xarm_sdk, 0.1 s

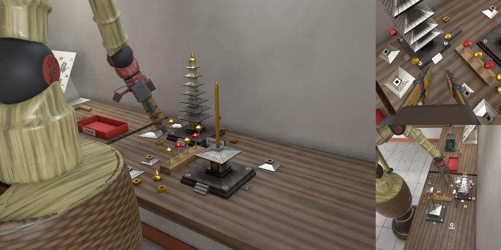R 574 187 88, 32 -26 -91, -62 -79 1, 35. Base. Camera -257 -604 514, 73 59 -35, 61 -79 -5
arm.set_servo_cartesian([574.0, 186.9, 88.4, 179.6, -24.3, -37.8])
arm.set_gripper_position(227)
base.move(0.0, 0.0, 0.0)

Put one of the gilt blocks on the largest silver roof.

arm.set_servo_cartesian([586.0, 216.8, 69.0, 180.1, -24.1, -30.4])
base.move(0.3, 0.1, 0.0)
